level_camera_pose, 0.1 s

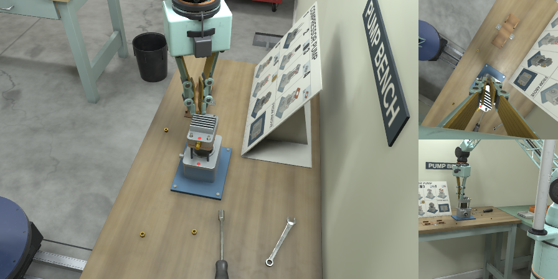R -17 537 606, 0 100 0, 97 0 24, 10. Base. Camera 725, 2 74 68, 100 -2 0
R496634401500600500597500524010 B500500500

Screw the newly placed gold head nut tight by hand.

R497634401500600500600500490007
